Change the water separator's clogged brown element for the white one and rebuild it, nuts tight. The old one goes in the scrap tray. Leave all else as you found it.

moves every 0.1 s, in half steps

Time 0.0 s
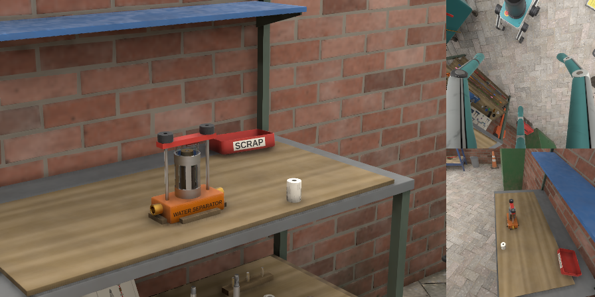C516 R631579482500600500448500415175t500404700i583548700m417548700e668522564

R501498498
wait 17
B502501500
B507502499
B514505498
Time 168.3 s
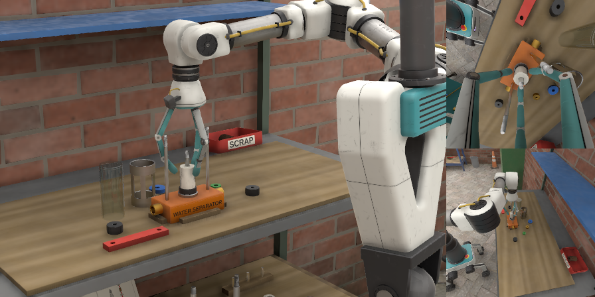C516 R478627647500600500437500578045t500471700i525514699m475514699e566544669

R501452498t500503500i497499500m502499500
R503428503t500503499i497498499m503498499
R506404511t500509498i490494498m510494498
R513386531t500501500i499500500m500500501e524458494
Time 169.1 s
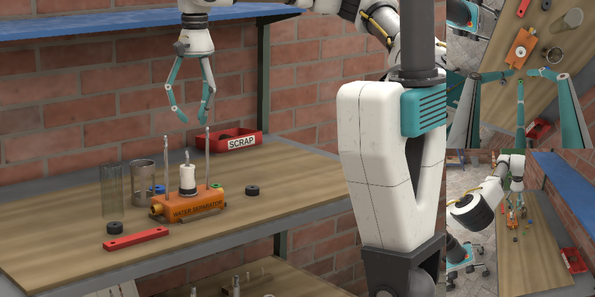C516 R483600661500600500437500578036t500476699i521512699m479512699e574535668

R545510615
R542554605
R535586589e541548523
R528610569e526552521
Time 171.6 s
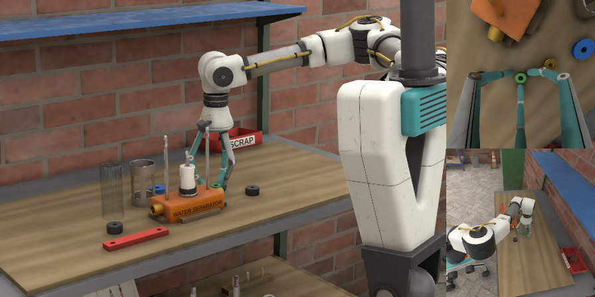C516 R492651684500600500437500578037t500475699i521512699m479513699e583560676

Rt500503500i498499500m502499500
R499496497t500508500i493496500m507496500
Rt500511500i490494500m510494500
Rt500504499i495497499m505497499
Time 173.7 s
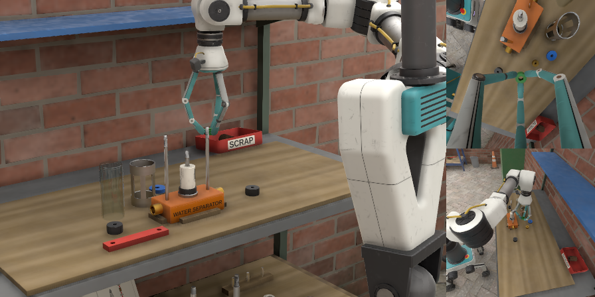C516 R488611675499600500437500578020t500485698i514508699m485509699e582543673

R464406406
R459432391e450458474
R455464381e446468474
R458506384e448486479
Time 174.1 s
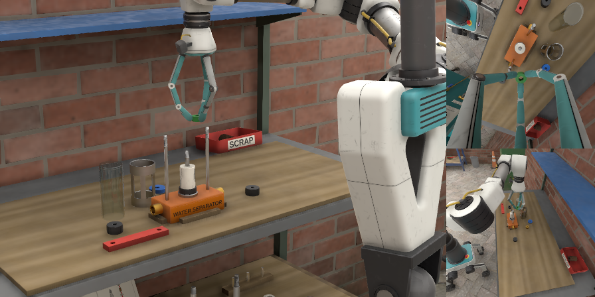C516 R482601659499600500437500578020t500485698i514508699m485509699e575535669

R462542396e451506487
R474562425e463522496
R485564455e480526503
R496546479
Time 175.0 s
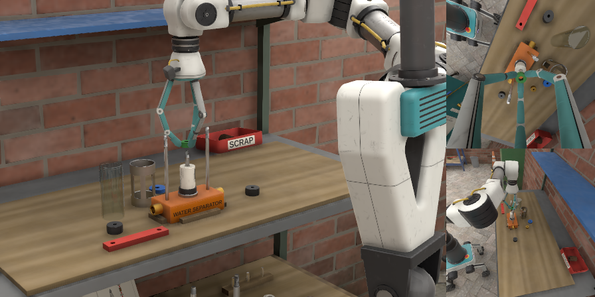C516 R477612647499600500437500578020t500485698i514508699m485509699e568538667

R500500496
R500502494
R500508494
R500512494
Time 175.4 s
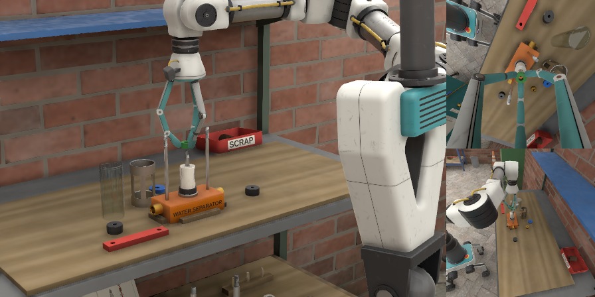C516 R477612646499600500437500578020t500485698i515508699m486509699e567538667

R501518496i479491492
R501522498
R501530498
R499544497
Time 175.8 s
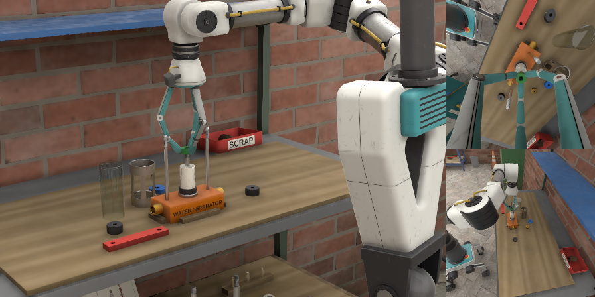C516 R477616646499600500437500578020t500485698i514508699m486509699e567540668

R501546496
R501538496
R500524496
hold
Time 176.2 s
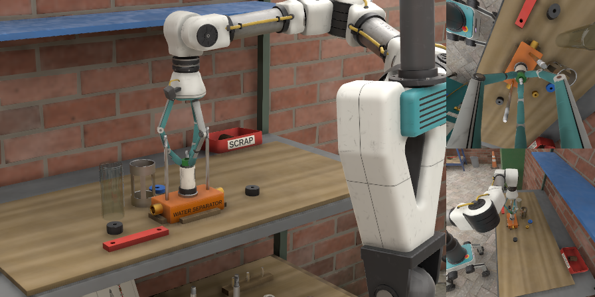C516 R477623647500600500437500578020t500485698i514509699m485509699e567543669

Rt500511497i480489491
hold
hold
Rt500506498i490495496m511495496
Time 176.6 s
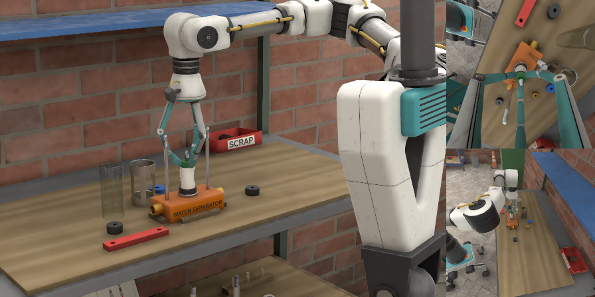C516 R477623646499600500437500578021t500485698i514509698m484509699e567544669

Rt500500499i500500501m501500500
Rt500499500i501501500m499500500
Rt500499500i501501500m499501500
Rt500498500i502501500m499501500
Rt500497500i502501500m499501500
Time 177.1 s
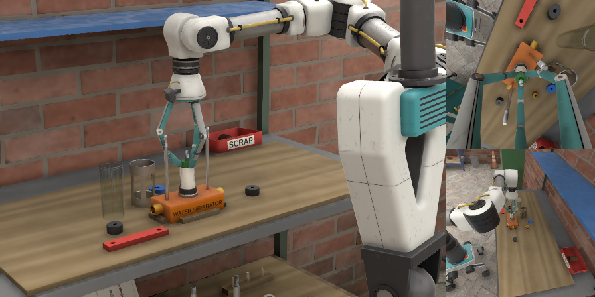C516 R477623646499600500437500578026t500483698i516510699m482511699e567544669

Rt500494501i505502500m496502500
Rt500495501
Rt500496501m498501500
hold
Rt500498500i501500500
Rt500499500
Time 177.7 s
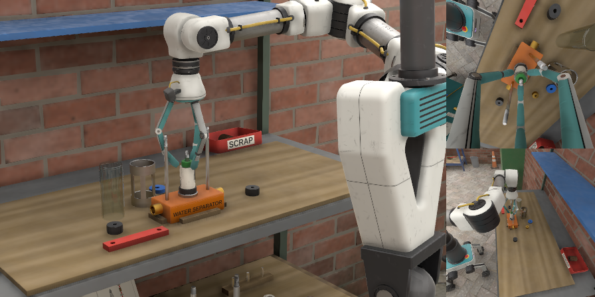C516 R477623646499600500437500578036t500475699i521512699m479512699e567544669

R501494498
R501490498
R501482498
R501472496
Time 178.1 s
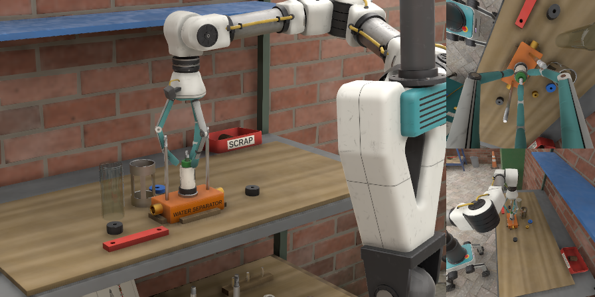C516 R477622646499600500437500578036t500475699i521512699m479512699e567543669

R497456501t500494500i506503500m494503500e500478494
R492438510t500492500i507504500m493504500
R479430530
R464438557
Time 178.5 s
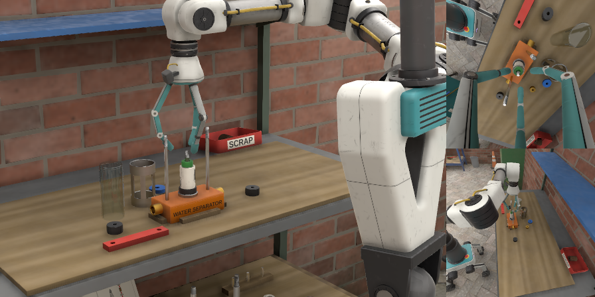C516 R476613649499600500437500578052t500468699i528516699m472516699e567539668

R448464581
R440494597
R438522600e444526484
R440546597
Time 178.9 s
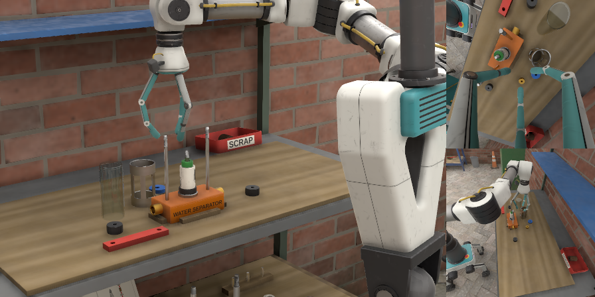C516 R466612665500600499437501578052t500467699i528516699m472516699e560541665

R446566588
R452582578
R461596566
R469606552e453564488
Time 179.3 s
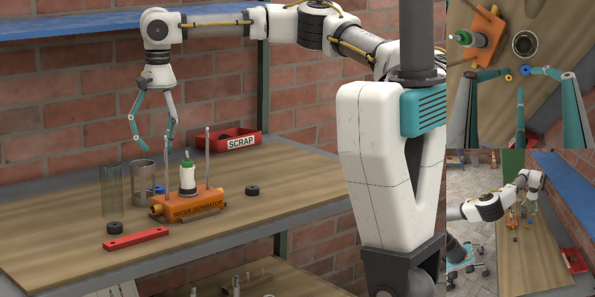C516 R458626678500600499437501578052t500467699i528516699m472516699e551549663

R478602534e463558490
R488588519
R495562507
R500534500502500501500
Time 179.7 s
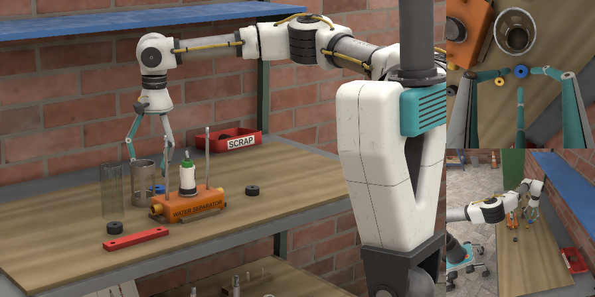C516 R456640682500600499437500578052t500467699i528516699m472516699e547557662

hold
hold
hold
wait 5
R501504496
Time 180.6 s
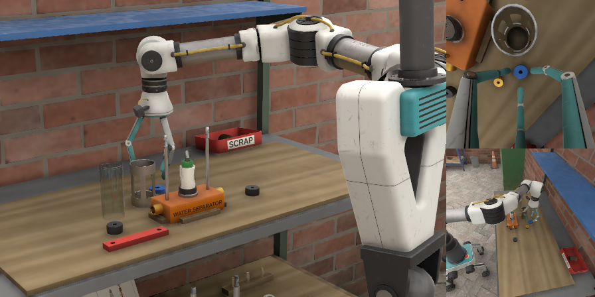C516 R456641682500600500437500578052t500467699i528516699m472516699e547558662

R501512496
R501526496
R501534498
R501538498
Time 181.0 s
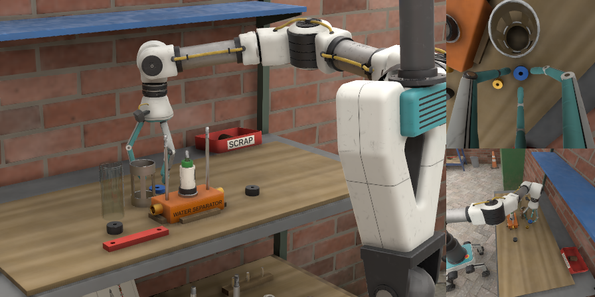C516 R456644681500600500437500578052t500467699i528516699m472516699e546560662

R499536497
R501530496
R501518496
R501508496
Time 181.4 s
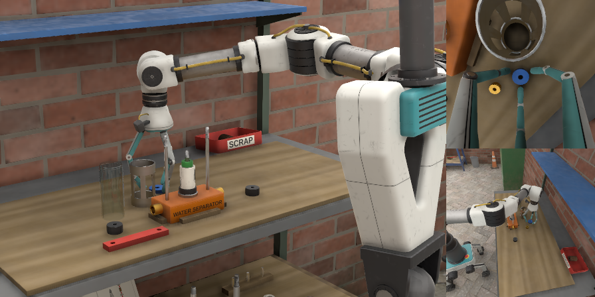C516 R456650681500600500437500578052t500467699i528516699m472516699e546563662

hold
hold
Rt500502500i498499500m502499500
Rt500508500i494496500m507496500
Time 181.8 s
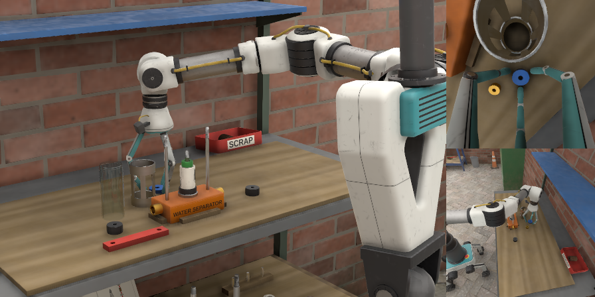C516 R456650681500600500437500578050t500469699i527516699m473516699e546563662

Rt500512500i490495500m510494500
Rt500502500i498499500m502499500
Rt500506498i492495498m508495498
Rt500512496i484490495m516491495
